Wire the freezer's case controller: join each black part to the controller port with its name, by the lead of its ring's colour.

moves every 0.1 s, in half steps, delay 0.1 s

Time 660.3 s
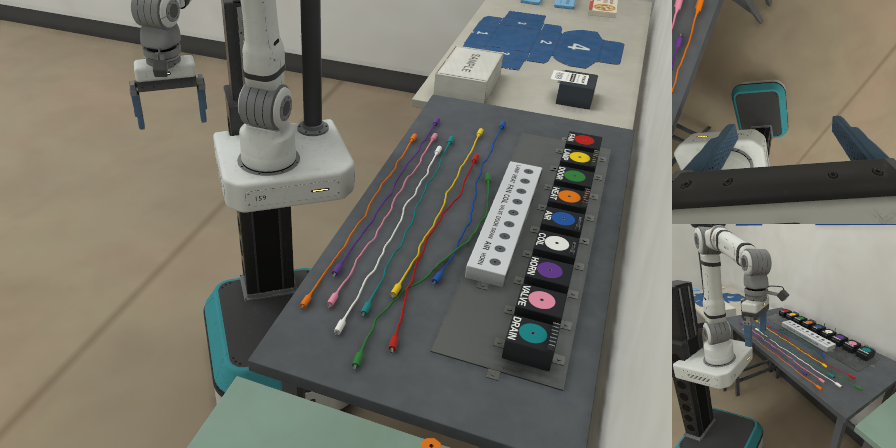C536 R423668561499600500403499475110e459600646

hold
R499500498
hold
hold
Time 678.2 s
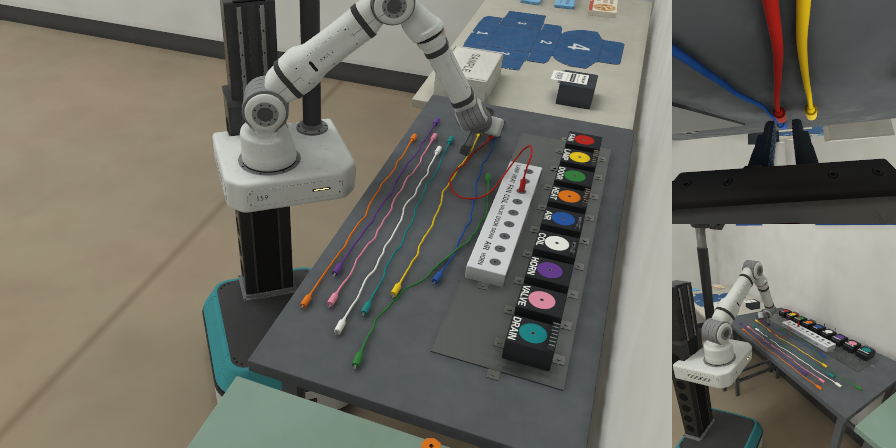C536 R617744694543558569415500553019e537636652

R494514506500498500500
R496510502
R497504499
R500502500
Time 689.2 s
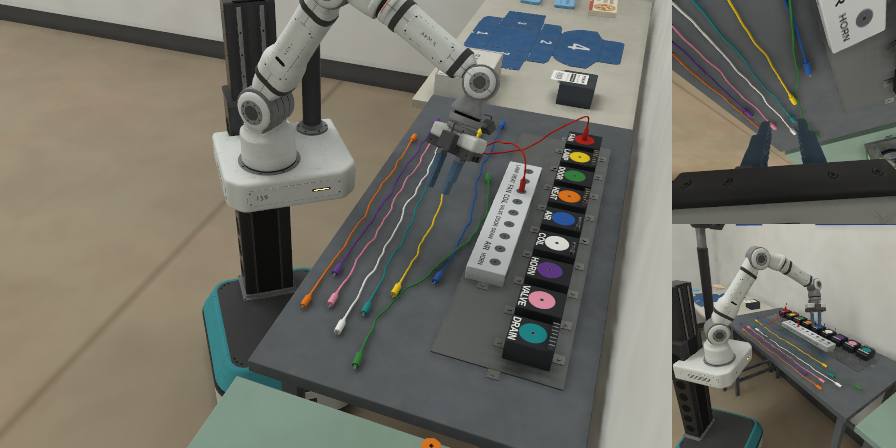C536 R554703550465587466570500429030e505616619

R429532379481474515500
R431540383481474515500
R431546383478476514500
R432548384478476514500
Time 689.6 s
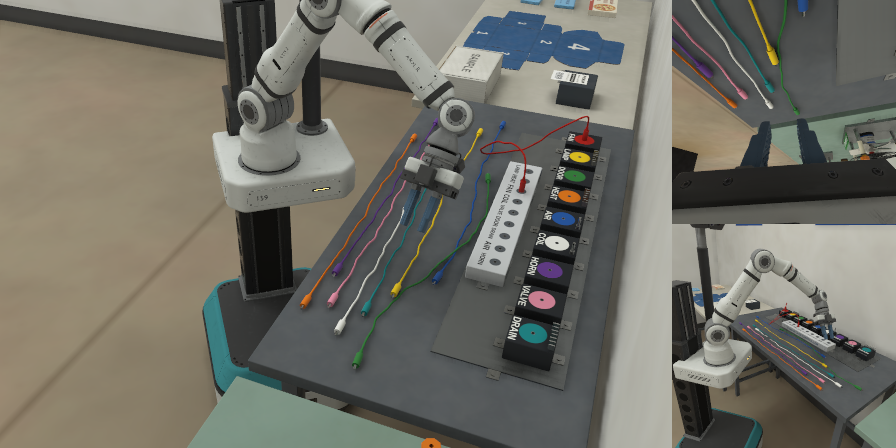C536 R539710526463577448582500442030e502618611

R431550387479476512500
R436552391481476511500
R440556398481478511500
R450560416483482507500
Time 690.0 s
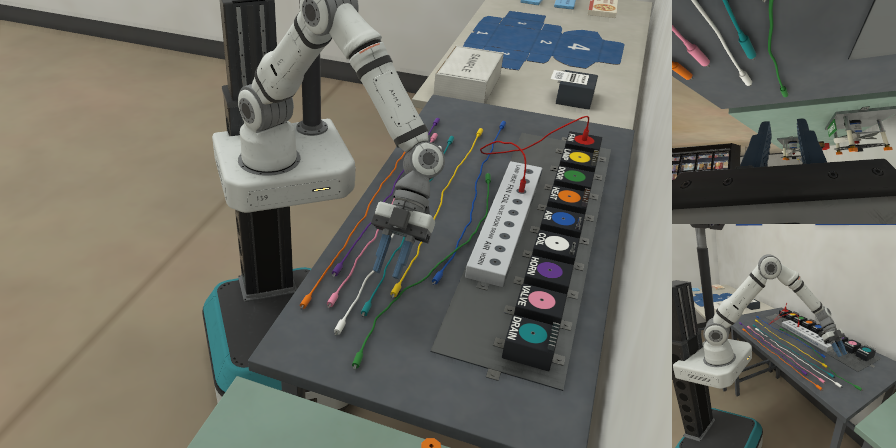C536 R525720502467565432590500457030e500623600

R460564435487486505500
R474560457490490503500
R486556474494494501500
R493540488
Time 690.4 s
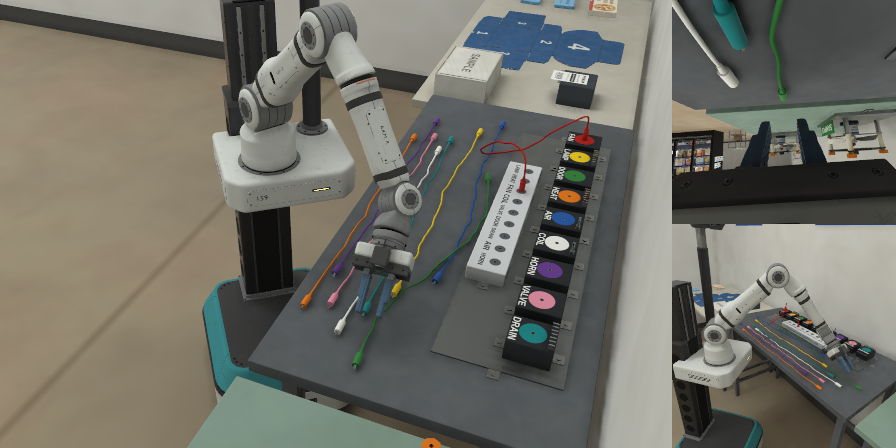C536 R518733490472558424594500465030e500631589

R498526496
R500512500500498500500
R500504500
R500500500500500500500
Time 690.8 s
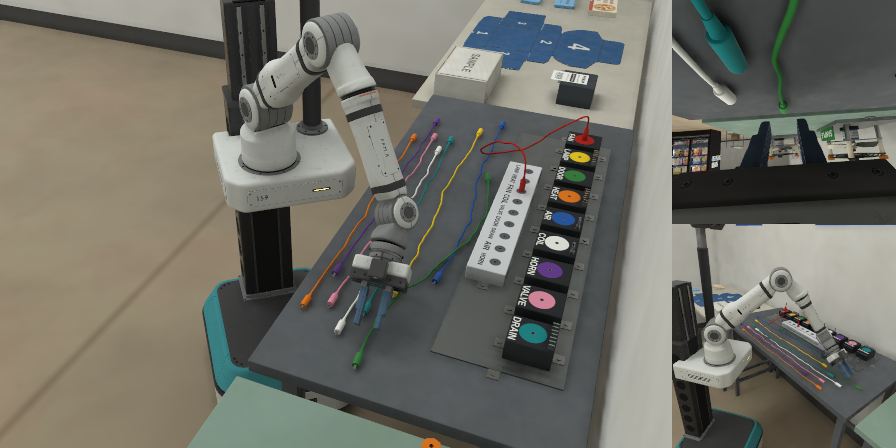C536 R518738489473557423594500466030e501634585

hold
R500500500500500500492
R496502493
R493506483
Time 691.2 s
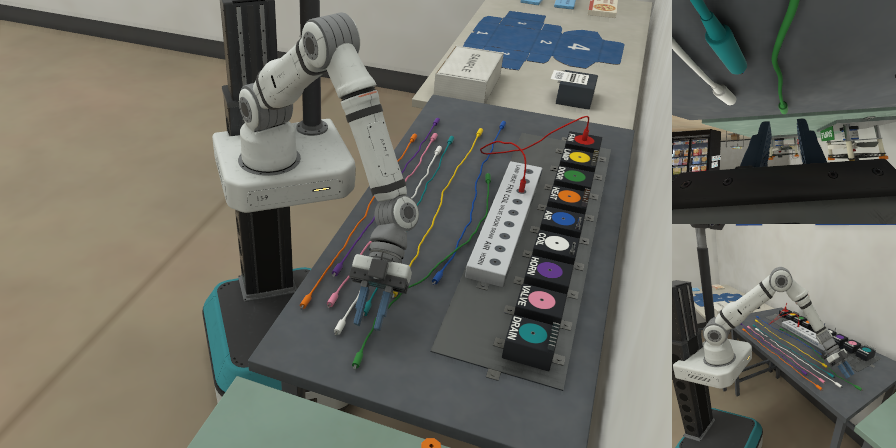C536 R518738489472557423594500466030e501635585

R490512469500498500500
R484518459
R483520457500498500500
R487522464500496500500
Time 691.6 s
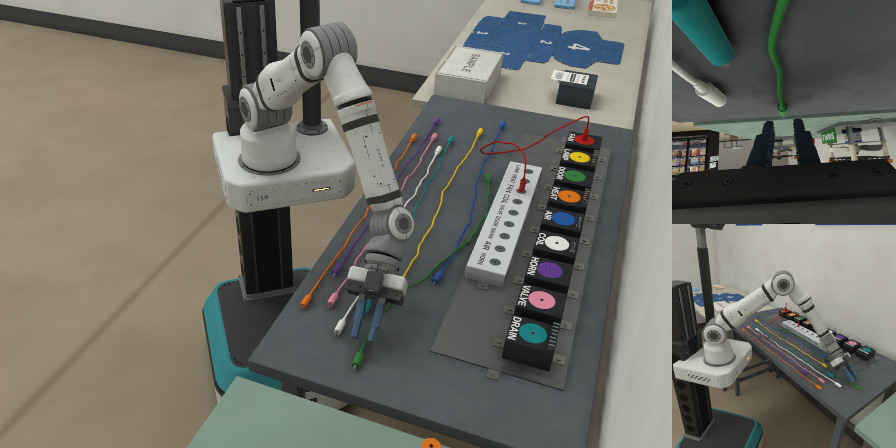C536 R515741482473557423594500467022e500638581

R491522475
R494520485
R498516492
R498510496
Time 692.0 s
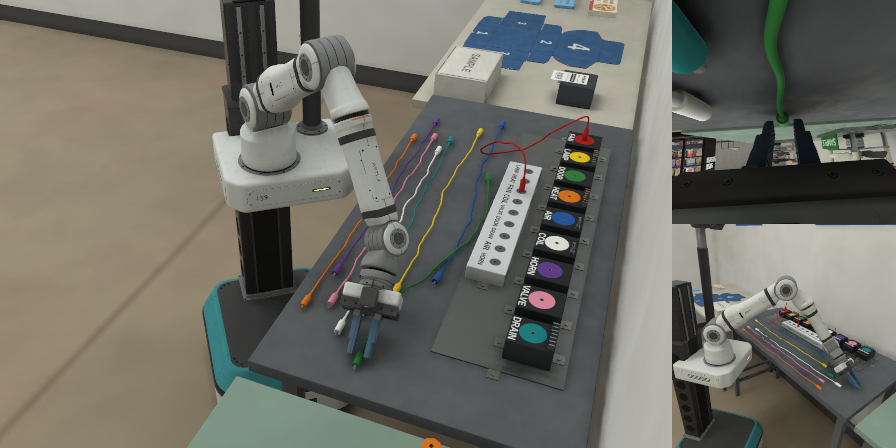C536 R513746477474557422595500469022e499643577

hold
R500500500
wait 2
R500500500500500500479
hold
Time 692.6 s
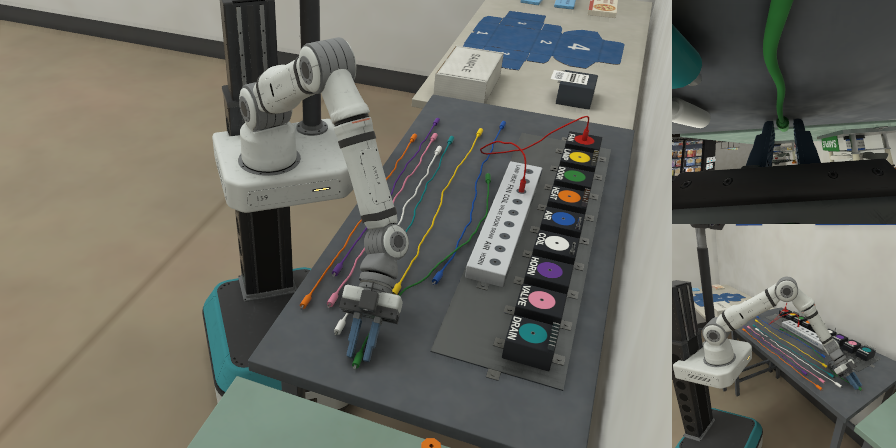C536 R513747476474557422595500469022e499644576

hold
hold
hold
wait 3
R501490502
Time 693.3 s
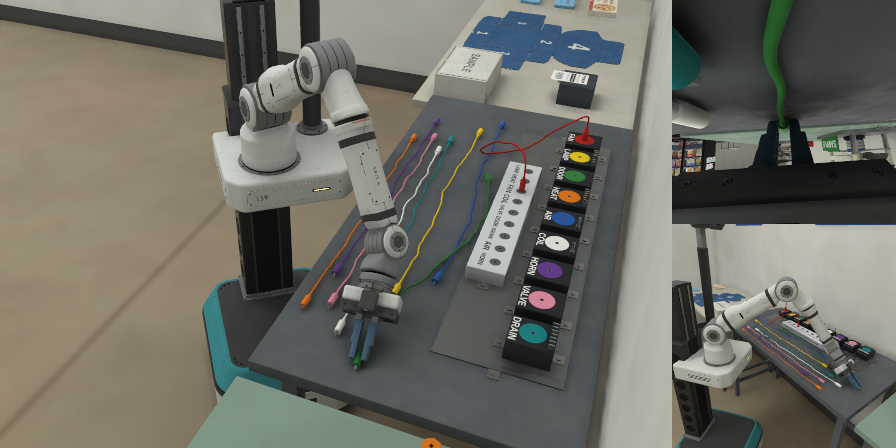C536 R513747476474557422595500469012e499644576

R501480502
R507464508502502499500
R512452514508506498500
R523438526513510495500
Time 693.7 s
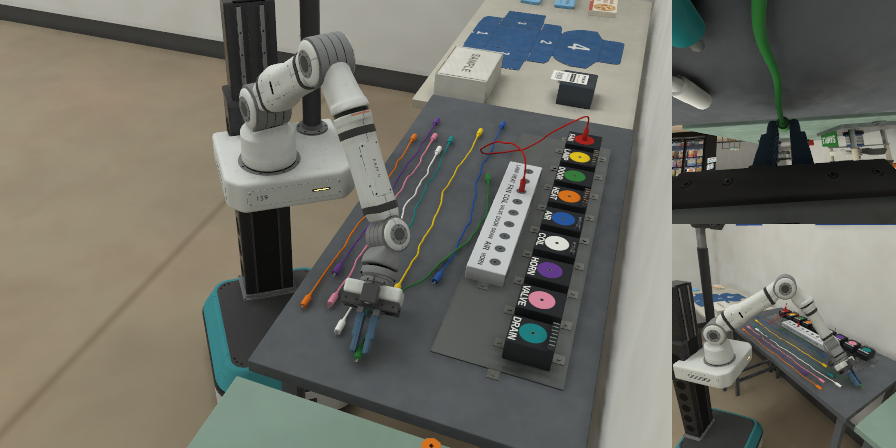C536 R514741477474558423595500467012e499641578

R535428540517512493500
R546422555522518490500
R557422567529522486500
R566424575534524484500
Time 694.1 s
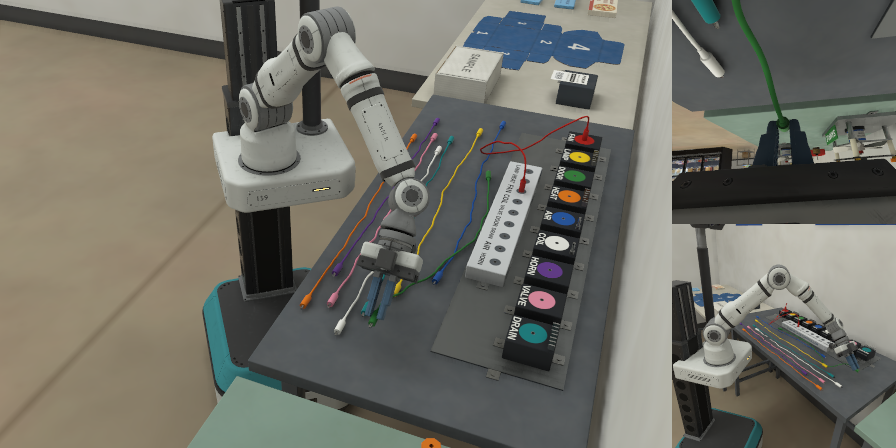C536 R522726487470570435590499457012e499632587

R573428583535526481500
R577440590538528477500
R581452595538530474500
R586470599538534470500
